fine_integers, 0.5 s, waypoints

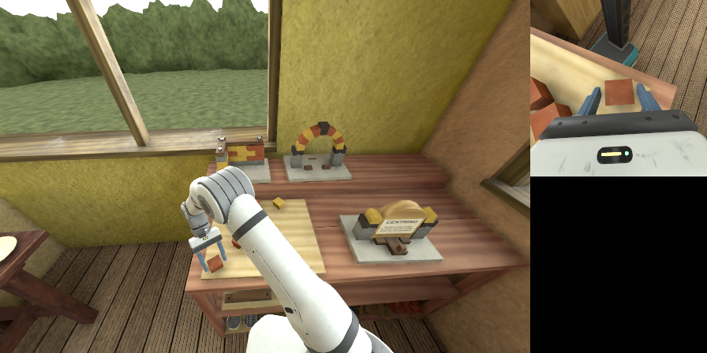R 322 397 46, -49 -42 -76, -66 75 1, 65. Base. Head 8 39. Camera 8 162 753, 77 10 -63, 13 -99 0
32222,39726,4631,8687,-23075,3100,6475,0,0,0,1336,6873

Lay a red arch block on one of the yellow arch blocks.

32158,39720,3408,8693,-23087,3092,4274,22,0,0,1340,6872
